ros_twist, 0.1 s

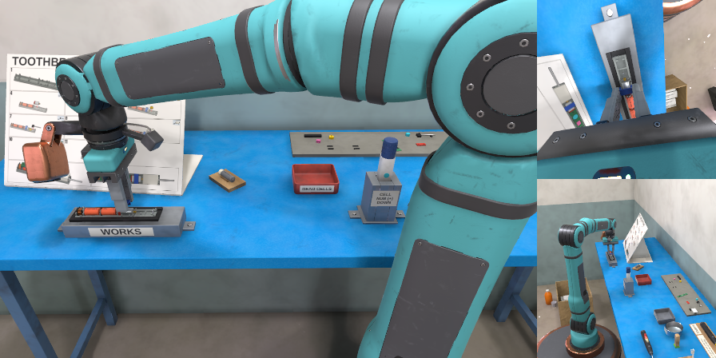R 309 446 66, 0 0 -100, -100 -2 0, 21. Camera -250 168 460, 85 1 -53, 1 -100 0

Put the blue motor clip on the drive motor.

twist: {linear: {x: -0.001, y: 0.000, z: -0.023}, angular: {x: 0.00, y: 0.00, z: 0.00}}
gripper: {position: 0.000}
